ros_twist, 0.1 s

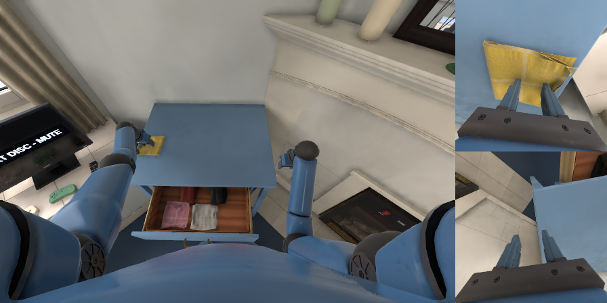R 488 -276 287, 27 0 -96, 0 100 0, 44. L 688 467 193, 33 -1 -94, 5 100 0, 42. Base. Head 0 56. Camera 100 0 988, 56 0 -83, 0 -100 0

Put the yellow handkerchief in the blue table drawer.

right_twist: {linear: {x: 0.000, y: 0.000, z: 0.000}, angular: {x: 0.00, y: 0.00, z: 0.00}}
right_gripper: {position: 0.044}
left_twist: {linear: {x: -0.003, y: -0.067, z: 0.000}, angular: {x: 0.00, y: 0.00, z: 0.00}}
left_gripper: {position: 0.042}
cmd_vel: {linear: {x: 0.000, y: 0.000}, angular: {z: 0.00}}
head: {pan: 0.00, tilt: 0.00}
